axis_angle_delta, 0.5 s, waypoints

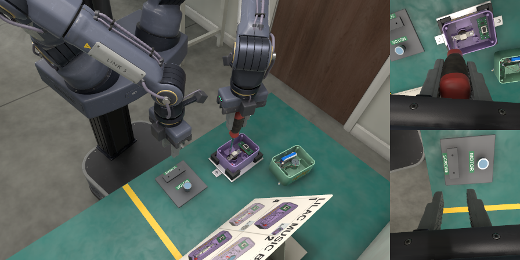R 431 -174 962, -1 0 -100, 99 -16 -1, 30. L 526 -23 1006, 0 0 -100, 53 85 0, 29. Base. Camera 769 -506 1624, -39 49 -78, 75 66 4

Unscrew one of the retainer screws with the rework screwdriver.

right position: 0.0 0.0 0.0
left position: -0.1 -0.2 -0.9; rotation: -0.01 0.01 1.00 31.8; gripper: 0.0
base: 0.0 0.0 0.0
